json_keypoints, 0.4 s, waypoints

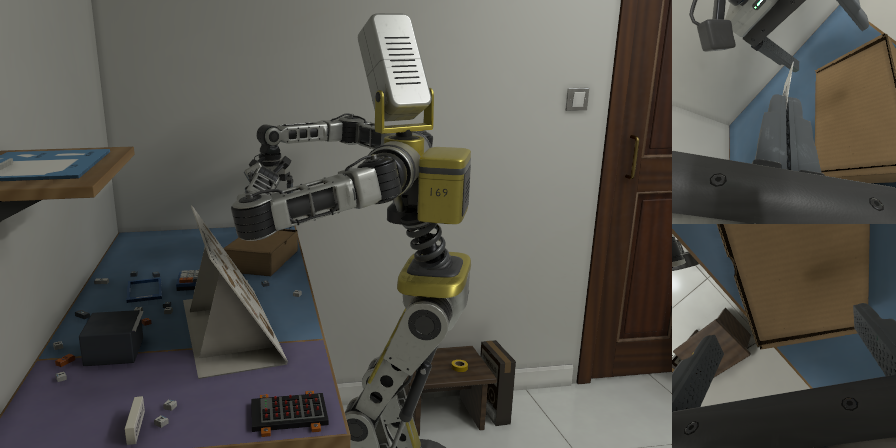R 493 -177 187, -1 0 -100, 100 6 -1, 106. L 462 -24 267, 46 -83 -31, -53 2 -85, 0. Base. Camera -284 1561 685, 30 -91 -29, -95 -31 -1
{"right": {"points": [493.5, -176.6, 306.8, 429.8, -180.3, 187.2, 555.9, -172.8, 186.5]}, "left": {"points": [406.3, 75.3, 305.2, 456.4, -23.9, 258.8, 467.2, -24.4, 276.0]}, "base": [0.0, 0.0, 0.000]}

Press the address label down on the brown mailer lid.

{"right": {"points": [561.4, -201.9, 308.3, 496.2, -204.5, 188.5, 626.1, -199.7, 188.1]}, "left": {"points": [412.5, 2.4, 245.3, 467.3, -94.6, 199.6, 478.0, -94.5, 216.6]}, "base": [-0.2, 0.0, 0.000]}
